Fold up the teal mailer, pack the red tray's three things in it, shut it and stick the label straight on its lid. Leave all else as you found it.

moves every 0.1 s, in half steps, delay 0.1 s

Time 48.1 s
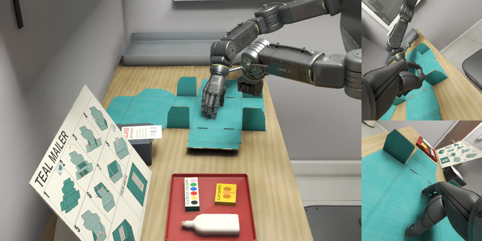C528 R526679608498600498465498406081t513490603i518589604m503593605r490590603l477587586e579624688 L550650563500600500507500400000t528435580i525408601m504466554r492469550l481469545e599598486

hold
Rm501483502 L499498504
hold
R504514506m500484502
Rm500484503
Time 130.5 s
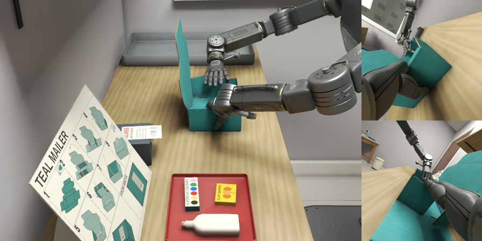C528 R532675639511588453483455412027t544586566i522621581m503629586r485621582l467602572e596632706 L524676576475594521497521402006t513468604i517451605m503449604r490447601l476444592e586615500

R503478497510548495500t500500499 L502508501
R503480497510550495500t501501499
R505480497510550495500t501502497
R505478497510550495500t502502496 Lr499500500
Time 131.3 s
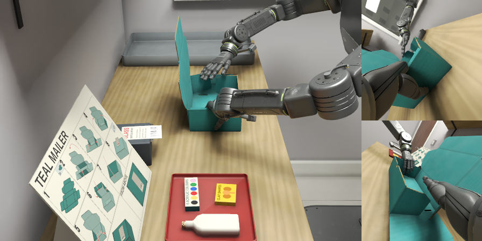C528 R532668639494593465436469430025t546587563i522621581m503629586r485621582l466603571e604620718 L524676576475593526496526404006t513469604i517451605m503450604r489447601l476445592e587616499

R502478494510550495500
R501478496510552495500
R499478497510552495500
R499478497509552497500
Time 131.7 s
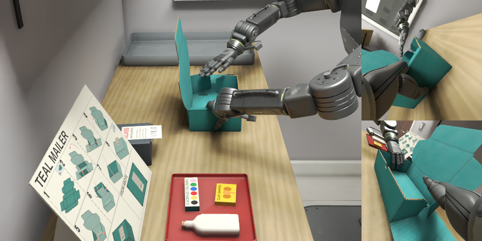C528 R533665638490595472421475445025t546587562i522621581m503629586r485621582l466603571e604619719 L524676576475593526496526404006t513469604i517451605m503450604r489447601l476445592e587616499

R499478497509552497500
R501480496512552496500
R501480496512552496500e464514469
R501480496512550496500
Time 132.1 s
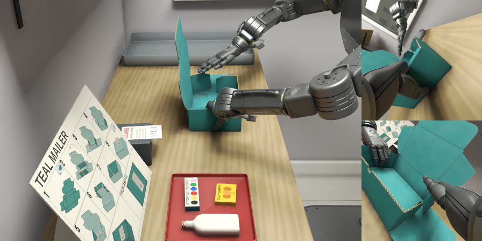C528 R532661638485597482406480471025t546587562i522621581m503629586r485621582l466603571e602623716 L524676576475593526496526404006t513469604i517451605m503450604r489447601l476445592e587616499

R501480496510550495500
R502482494511546493500e445480463
R503484491511544493500e424410464
R501484490511542493500e407334456
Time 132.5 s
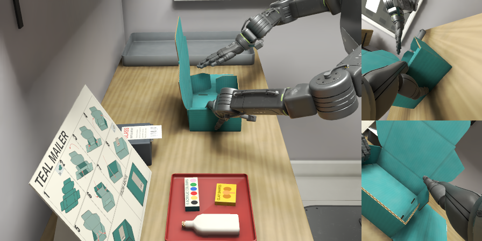C528 R533658637484598491402483494025t546587562i522621581m503629586r485621582l466603571e595624711 L524676576475593526496526404006t513469604i517451605m503450604r489447601l476445592e587616499

R501482498513546494500e407288437 Le499506504
R497484509512540496500e434318440
R497488516e465384454
R498494512504514499500
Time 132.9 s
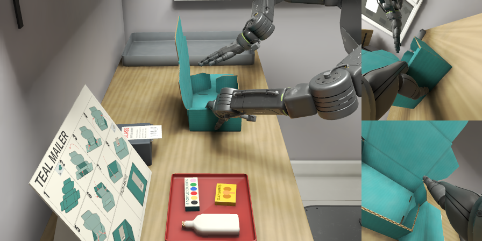C528 R533656635487599501403487519025t546587562i522621581m503629586r485621582l466603571e581597702 L524676575475593526496526404006t513469604i517451605m503450604r489447601l476445592e587616499

hold
hold
hold
hold
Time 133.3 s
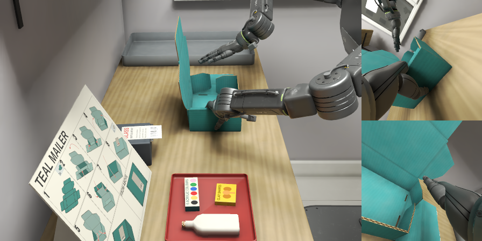C528 R533655637487599503404486525025t546587562i522621581m503629586r485621582l466603571e580590700 L524676576475593526496526404006t513469604i517451605m503450604r489447601l476445592e587616499

Rt501500500i500501499
Rt516489505i499499501m500499501
Rt525463518i497496504m500494504r501498501l501500500
Rt514433531i496494506m500489505r503494504l504501500
Rt481414530i496491506m500486503r504494503l506502499
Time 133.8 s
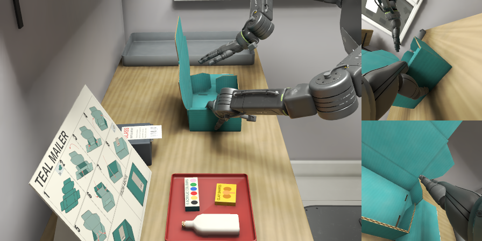C528 R533655637487599503404487525034t560576568i521619583m503627588r485621583l466603571e580590699 L524676576475593526496526404006t513469604i517451605m503450604r489447601l476445592e587616499

Rt445415512i498493505m500491500r504493503l507502498
Rt451443498r502495502
Rt469470490m500497500
Rt488489492
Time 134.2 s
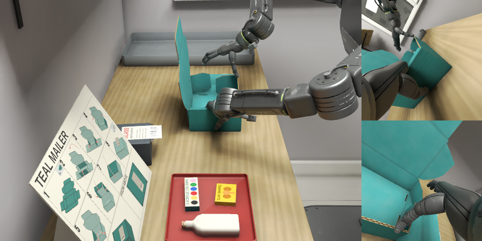C528 R533655637487599503404487525081t525480597i518611590m503613591r489612587l473605570e580590700 L524676576475593526496526404006t513469604i517451605m503450604r489447601l476445592e587616499

Rt496496496 Li500504499
Rt497499498
R498504499501498498500
R492518497499490496500t499500499e497494495 Lt502488495
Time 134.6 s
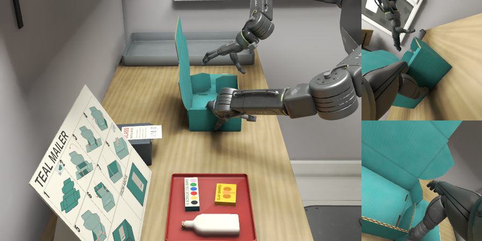C528 R533655637487599503404487525081t514469590i518610590m504611591r489611588l474604571e580590700 L524676576475593526496526404006t513469604i517451605m503450604r489447601l476445592e587616499

R487532494498486493500e494490492
R487538496e493496489 L501508503
R489536501 L501508503497498501500
R492532504 L501508503493498502500m500501500
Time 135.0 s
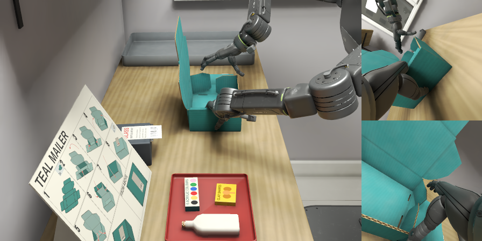C528 R531658636489599503403489520081t513469589i518610590m504611591r489611588l474605571e579589698 L524676576475593526496526404006t513469604i518451605m503450604r489447601l476445592e587616499

R494528506 L501508503491500501500
R496526507 L501508503
R496524505 L501508503496500501500t501488496
R499520504500500500500 L502508501
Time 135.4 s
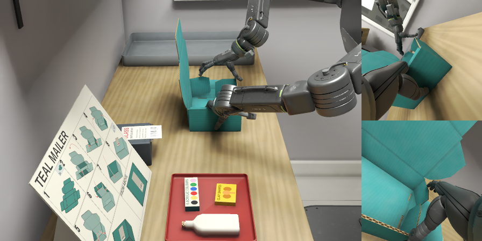C528 R530664637490600502402490519081t512469588i518610590m504611591r489611588l474605570e579592698 L524676576475594522496522403006t513469604i518452605m503450605r489447601l476445592e586614500

Rt501500501 Lt501487496
R499518504
hold
hold
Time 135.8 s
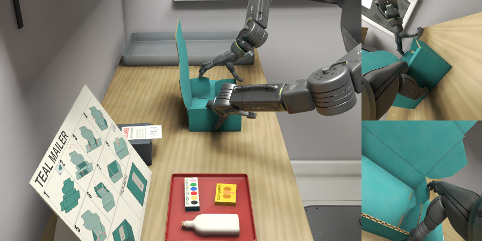C528 R530665637492600501402492518081t513468588i518610590m504611591r489611588l474605570e579592698 L524676576475594521497521402006t512469604i518451605m503450605r489447601l476445592e585614500

Rt501501501
hold
hold
R497516501501500504500
R497516501500500500500
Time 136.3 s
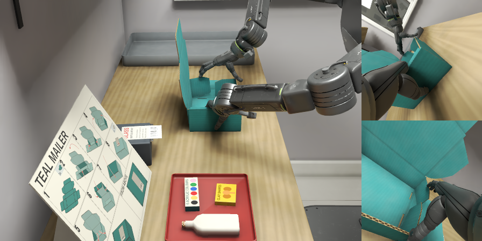C528 R530665637493600501402493518081t513469589i518610590m504611591r489611588l474605570e579592698 L524676576475595521497521402006t512469604i518451605m503450605r489447601l476445592e585614500

hold
R499516502502500501500 Lt502488495
hold
Rt500501501i500499500
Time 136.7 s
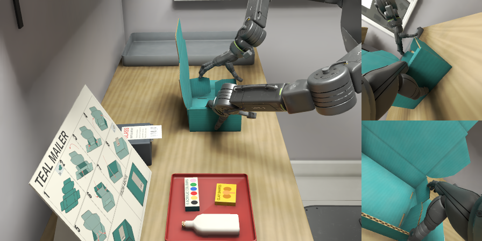C528 R530665637495600500402495518081t513469589i518611589m503611591r489611588l474605570e579592698 L524676576475595521497521402006t513469604i518451605m503450605r489447601l476445592e585614500

hold
Ri500498501
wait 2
R501514503t500504504i500495504m500496503r500496503l501497504
R504516501t500505505i500494505m500494504r500495504l501496505
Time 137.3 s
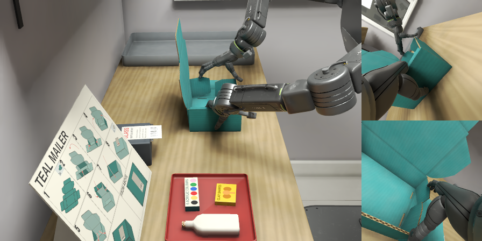C528 R530665637495600501402495518081t513469589i518611589m503611591r489611588l474605570e579592698 L524676576475594521497521402006t513469604i518451605m503450605r489447601l476445592e585614500

R506516502t500503503m500494504r500495504
R508516501t501500500m500496504r500496503
Ri499493505
Rt501501501i499498501m501500500r500497502l501498502
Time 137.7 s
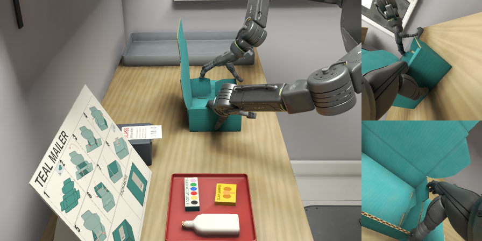C528 R531665637495600501402495518081t512469589i519610590m503606596r490605592l475601575e579592698 L524676576475595521497521402006t513469604i518451605m503450605r489447601l476445592e585614500

Rt500505504i499496502m501499499r500497502
hold
Ri499495503
Rt501504502
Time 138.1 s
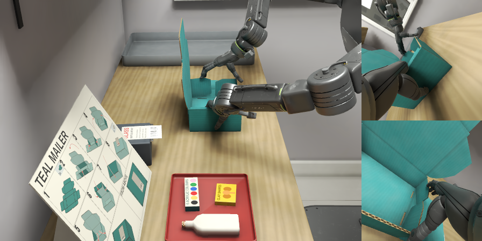C528 R531665637495600501402495518081t512471591i519610590m503605595r490602594l476599577e579592698 L524676576475594521497521402006t513469604i518451605m503450605r489447601l476445592e585614500

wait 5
R501514503
R503514505
hold
hold
Lm501502499
hold
hold
Lm500501499
hold
Lt502488496i500504498
hold
hold
R503514503
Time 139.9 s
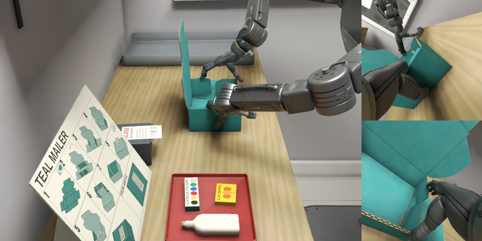C528 R531665637495600501402495518081t513470590i519610590m503605595r490602595l476599577e579592699 L524676576475594521496521402006t513469604i518451604m504450604r489447601l476445592e585614500

R506514502500502500500
R508516503
R508516503
R508516503 L502512501
L502516501
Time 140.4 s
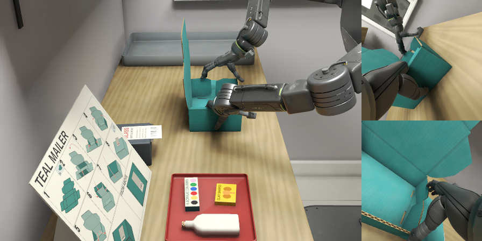C528 R532665637496600500402496518081t512470590i519610590m503605595r490602595l476599577e579592699 L524676576475594521496521402006t513469604i518451604m504450604r489447601l476445592e585614500

L502520501
L502524501499500502500
L501524498496500501500
L501524498493500502500t501488496l501502500
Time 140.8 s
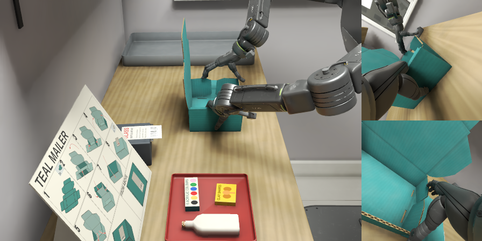C528 R533665637496600500402496518081t512470590i519610590m503605595r490602595l476599577e579592699 L524676576475594521497521402006t513469604i518451604m504450604r489447601l476445592e585614500

L501524496491500501500
R497516503502500501500 L501526496491500501500
hold
hold
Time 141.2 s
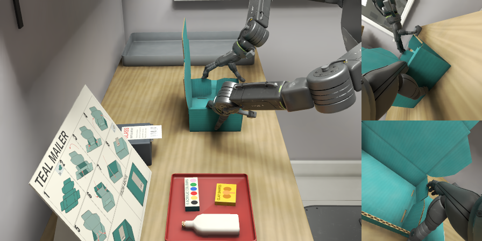C528 R533665637496600500402496518081t513470590i519610590m503605595r490602595l476599577e579592699 L524676575474595517497517401005t512467603i518450605m504449604r489447601l476445592e585613501

hold
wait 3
R495514503
hold
R493514502501500503500
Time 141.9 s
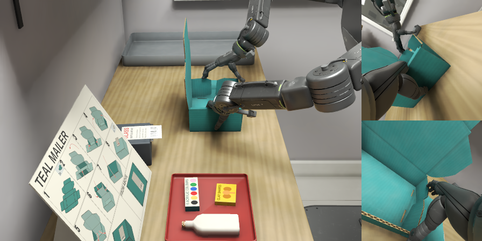C528 R533665637496600501402496518081t513470590i519609590m503605595r490602595l476599577e579592699 L524676575475595516497516401005t512467603i518450605m504448604r489447602l476445592e584613501

R493514502
R491514501
hold
hold
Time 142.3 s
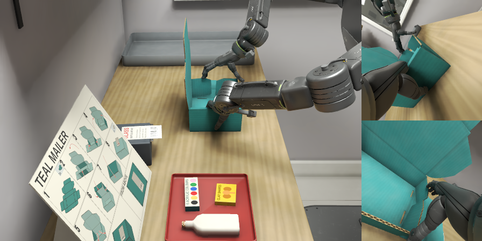C528 R532665637495600501402495518081t513470590i518608591m503605595r490602595l476599577e579592699 L524676575475595516497516401005t512467603i518450605m504448604r489447602l476445592e584613501

hold
R495516503 L501526498499498502500t501493498i499505499m500502500
L501528498504498501500t500498499i500502500m500501500l500501500
L500528500506498502500t500501500i500499500m500499500r500499500l500499500
L500528500506498500500t500501500r500498500l500498500
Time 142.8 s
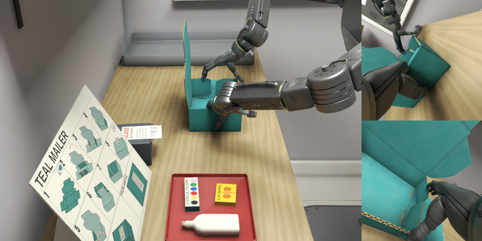C528 R532665637495600501402495519081t513470590i518607591m503605595r490602595l476599577e579592699 L524676575475595518497518402007t512468604i518449605m504448605r489447602l476445592e585613501

Lt500501500i500498500m500498500
R496516501 Lm500499500r500499500l501499500
L498528499501500503500m500501500r500502500
hold
